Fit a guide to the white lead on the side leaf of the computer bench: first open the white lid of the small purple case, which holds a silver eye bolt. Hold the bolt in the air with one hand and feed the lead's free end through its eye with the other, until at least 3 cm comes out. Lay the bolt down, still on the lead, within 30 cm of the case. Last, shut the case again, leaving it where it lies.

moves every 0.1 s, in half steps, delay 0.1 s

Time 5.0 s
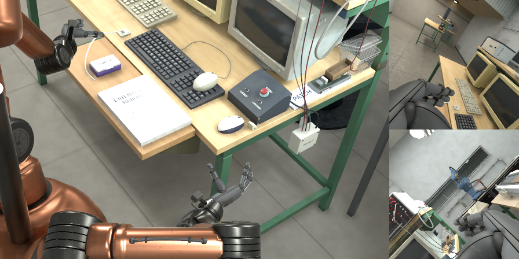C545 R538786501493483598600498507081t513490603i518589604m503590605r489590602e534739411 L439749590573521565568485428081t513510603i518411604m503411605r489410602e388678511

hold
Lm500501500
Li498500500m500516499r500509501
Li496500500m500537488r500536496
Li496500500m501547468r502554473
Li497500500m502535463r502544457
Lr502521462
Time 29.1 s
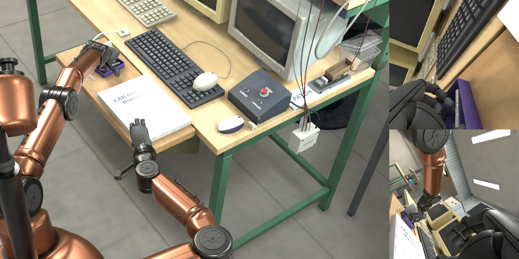C545 R474819557494566575474427563024t512521605i518558605m503558605r490558602e529798445 L441848669484596523458514410018t514481591i513438593m505463562r492466555e418797563

L499498498500500500500i501503499
hold
L500498500
hold
hold
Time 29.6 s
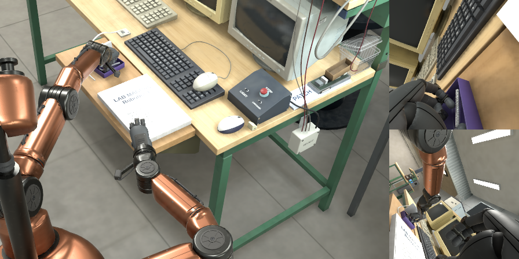C545 R474819557494566575474427563024t512521605i518558605m503558605r490558602e529798445 L441848669484596523458514410016t514480591i514441592m505463562r492466555e418796563

L500502500
L502502499
L502502493500502500500
L502500486500504500500
L503498483500504500500
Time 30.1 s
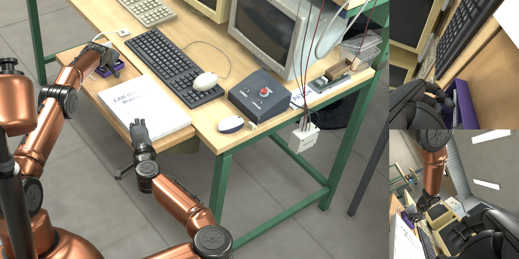C545 R474819557494566575474427563024t512521605i518558605m503558605r490558602e529798446 L442849668484596523457514411016t514480591i514441592m505463562r492466555e417795563

L505498484500504500500
L505498484500506500500
L504498485
L501492492500502500500
L500486497
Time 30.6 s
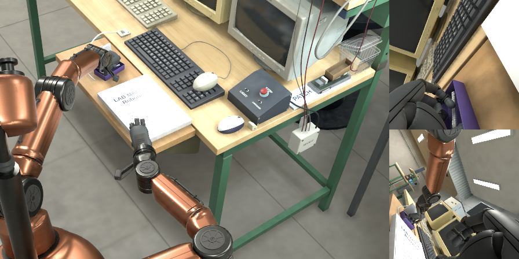C545 R474819557494566575474427563024t512521605i518558605m503558605r490558602e529798446 L443848664485596524453514413016t514480591i514441592m505463562r492466555e416786561

L497482500
L497484500
L498490501
hold
hold
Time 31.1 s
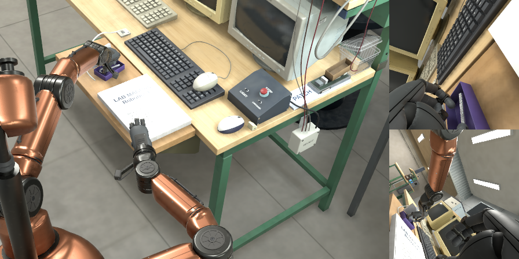C545 R474819557494566575474427563024t512521605i518558605m503558605r490558602e529798445 L442845664485596524453514413016t514480591i514441592m505463562r492466555e415784561

hold
L497502510500486500500t500501500
L498506521501472502500t500498499i500503499r500500499
L503508520501472502500t499500500i500501500r500500501
L502510513501480502500t500499500r500500501
L499512506501490502500
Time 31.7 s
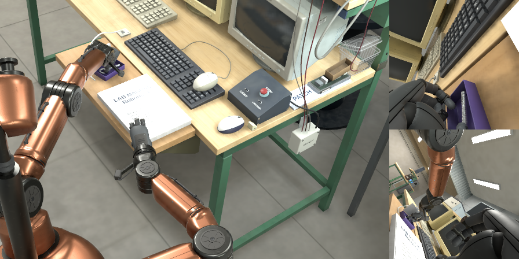C545 R474819557494566575474427563024t512521605i518558605m503558605r490558602e529798445 L442846667481596522465514407014t514480590i514442591m505463562r492466555e421792562

L500514500
L500514500r500500499
L500512500
hold
Lt500501500
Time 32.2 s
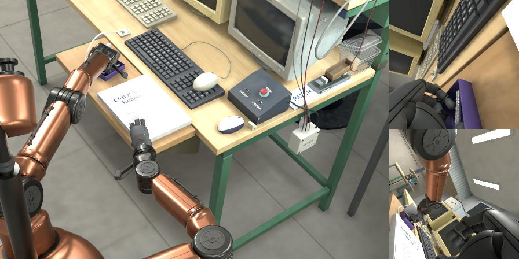C545 R474819557494566575474427563024t512521605i518558605m503558605r490558602e529798445 L442849668479595521471515405014t514479590i514442592m505463562r492466555e423797562

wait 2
Lt500496501i500505500
hold
Lt501496501i501505500
Li501505500
Lt501503501i500501500
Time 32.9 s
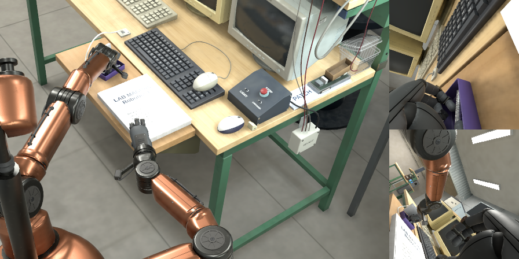C545 R474819557494566575474427563024t512521605i518558605m503558605r490558602e529798445 L442849668479595521471515405008t514476590i515447592m505463562r492466555e423797562

Lt501497498i501505497m500500499r500500499
Lt501491496i502509494m500500497r500500497
Lt501487495i502512493
Li502510495m500500497
Lt501488496i502511495m500500497r500500498
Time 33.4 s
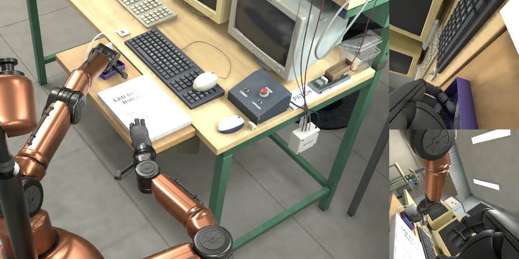C545 R474819557494566575474427563024t512521605i518558605m503558605r490558602e529798445 L442850668479595521471515405003t515472589i515451590m506463559r492466553e423797562

Lt500489495i502511495r500500498
Lm500500497r500500498
Lr500500498
L500500500501496502500m500500498r500500498
L500494500501492502500m500500498r500499498
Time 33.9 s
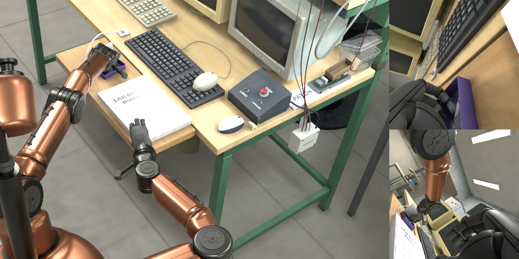C545 R474819557494566575474427563024t512521605i518558605m503558605r490558602e529798445 L442849668479596521471515405001t516471590i516452590m506463555r492466550e423797562

L500488500503488500500t500488493i502512494r500499498
L500482500506486498500t500487493m500499498
L502478499506486498500
L502476496503486500500t500491496i501507498r500499499
L507476492501488502500t501494497i501505498
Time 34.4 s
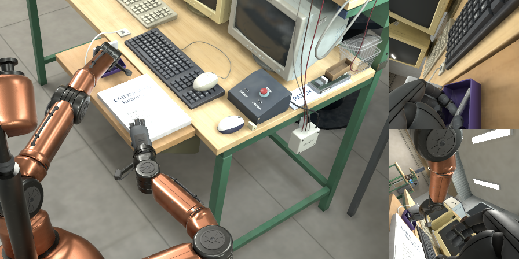C545 R474819557494566575474427563024t512521605i518558605m503558605r490558602e529798446 L442846668477595521483518403000t514470589i516455590m506462553r492465547e426795561

L508476491500490500500t501493497i501506497
L512472489497494500500t502491495i502508495
L511470487496498501500t502493496i501506496
L510476490496498501500t502496498i501503498
L505488494
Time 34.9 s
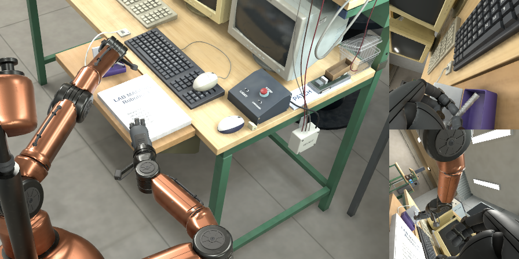C545 R474819557494566575474427563024t512521605i518558605m503558605r490558602e529798446 L445839665475595518489516402000t513469589i516455591m506462553r492464547e429792559

hold
hold
hold
L508492484498510494500
L515488467497522490500
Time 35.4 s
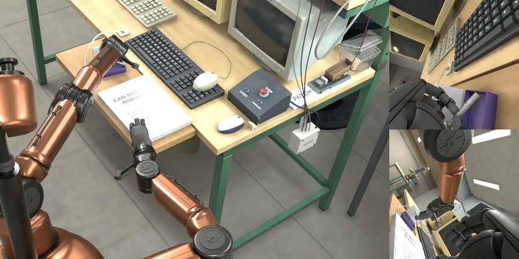C545 R474819557494566575474427563024t512521605i518558605m503558605r490558602e529798445 L445838664476595517489515402000t514470589i516454591m506462553r492464547e429792559

R499498508502496503500 L518482454496526488500t501495498i500505498
R500500530509492508500 L519484451494528485500i500504498
R499504546513490511500 L520488450493530483500t502494497i501505497
R500504550514490512500 L516492451494532485500t502492496i501506496
R500504550515490514500 L513492451494532485500t502491495i502508495
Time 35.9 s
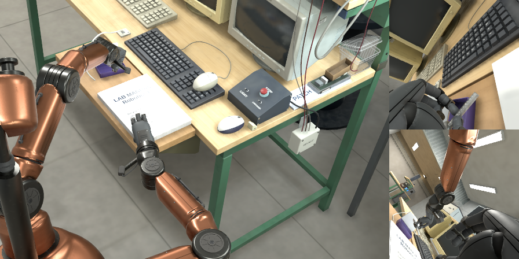C545 R473819565485561578475421556024t512521605i518558605m503558605r490558602e528806449 L451835652493598517465513407000t514470590i516455591m506462553r492464547e421769553

R500504550517490513500 L512492449493530483500t502490494i502509495
R500506550515492511500 L512494449493530483500t502489494i502510494
R500506550514492512500 L512494452494532482500t502488493i501511493
R500504550515490514500 L512494452493532483500t503487493i503512493
R501506552517490513500 L512494452494532485500
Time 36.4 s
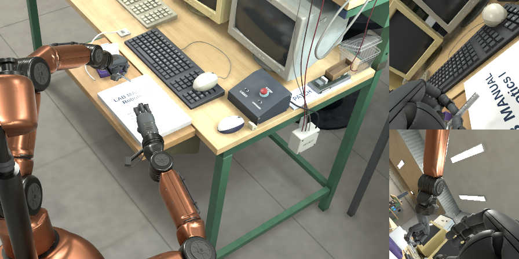C545 R473820577473548583479412544024t512521605i518558605m503558605r490558602e520828458 L455833639511599511444515419000t514469589i516455591m506462553r492464547e402762552

R498510548514492512500 L512496452493532483500
R493514545510492510500 L510496450493532483500
R489514543506494505500e452508540 L510496450493530483500
R487514539e467490536 L512496452493530483500
R487514537e471486531 L513496453493532483500
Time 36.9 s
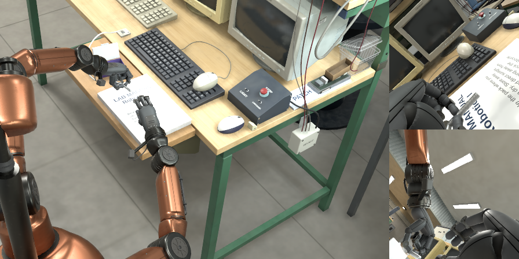C545 R471823592461535585485406532024t512521605i518558605m503558605r490558602e503841470 L460832623528596498424521439000t514469589i516455591m506462553r492464547e385767552

R483516535e468486531 L513496451493532483500
R486512528e473486525 L510494460495524486500
R492506513e487494512 L505498479497512492500t502490495i502509495
Re498498504 Lt502491496i502508496
L500498500t502494497i501505497
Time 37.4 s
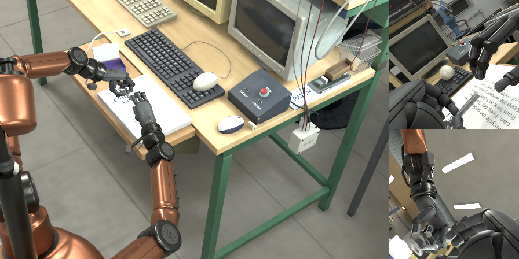C545 R468826599462535586485406531024t512521605i518558605m503558605r490558602e497838477 L462831614537592487415528455000t514469590i516455591m506462553r492464547e377774554

hold
Li501505497
R498500501t500503500i500497500m500497500r500497500
R492504509502498503500t501508498i500496499m500498499e488494511
R483508517505496504500t500504500i500497500m500497500r500496500e475488521
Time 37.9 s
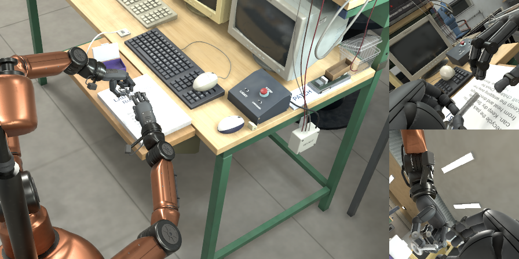C545 R468826599462535586485406531021t513523605i518556605m503556605r490556602e497838477 L462831614537592487415528455000t515469590i516455592m506462553r492464547e377774554

R483506517t501508498i500496499m500498500
R486504515t500499501i500498501m500498501
R491502514t500508498i500495499m500498499
R492502513t499497501i500500501m500499500
Ri500501500
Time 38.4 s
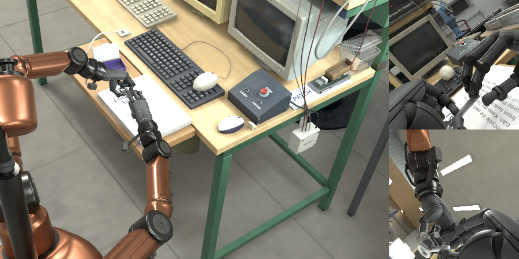C545 R464827604460532586486405529009t513530603i518551605m503553605r490553602e490835482 L462831614537592487415528455000t515469590i516455592m506462553r492464547e377774554

R498500501
hold
hold
R498500501
Rt500505500i500495500m500495500r500494500
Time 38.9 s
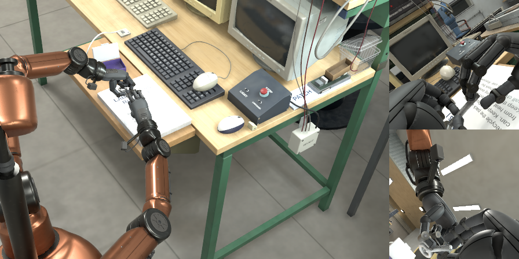C545 R464827605460532586486405529014t512526604i518553605m503553605r490553602e489834483 L462831614537592487415528455000t515469590i516455592m506462553r492464547e377774554

R498498501
Rt500505500i500495500m500495500r500494500
Rt500505500i500495500m500495500r500494500
Rt500505500i500495500m500495500r500494500
Rt500502500i500495500m500499500
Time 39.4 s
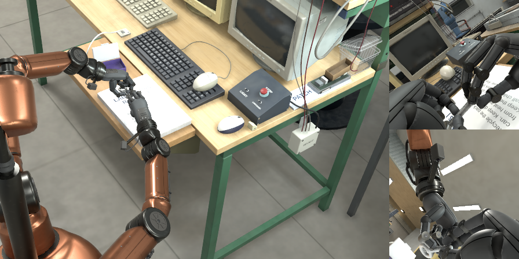C545 R464827605460532586486405529002t512532605i518546606m503547606r489545603e488834484 L462831614537592487415528455000t515469590i516455592m506462553r492464547e377774554

Rt501508497i500496498m500498498r500497499
Rt502517493i499492496m500496497
Rt502519491i499492495m501494496
Rt501513494i499495497m501495497
Rt501512495i499495498m501493498r500499500
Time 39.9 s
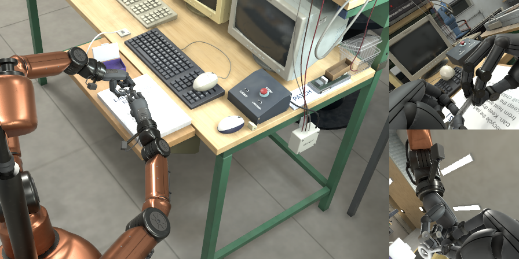C545 R464827605460532586486405529000t513537603i517542604m503548605r489541602e488834484 L462831614537592487415528455000t515470590i516455592m506462553r492464547e377774554

Rt502512495
Rm500492497
Rt503514494i500493497 Lt500495498i500504498
Lt500498499i500501499
Rt503515494 Lt500501500i500499500
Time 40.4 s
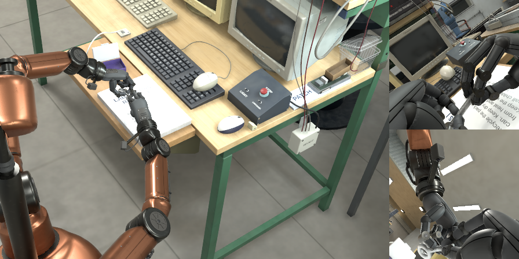C545 R464827605460532586486405529000t512537603i517542604m502548606r489540602e488834484 L462831614537592487415528455000t515470590i516455592m506462553r492464547e377774554

Rt503512495i499494497 Lt500503500i500497500
Lt500505501i500495500
Lt500506500i499492500m500501504r500501504
Rt503509496i500494498r500502500 Lt500503500m500500505r500502505
Rt503510495i500494497 Lm500500505r500502507
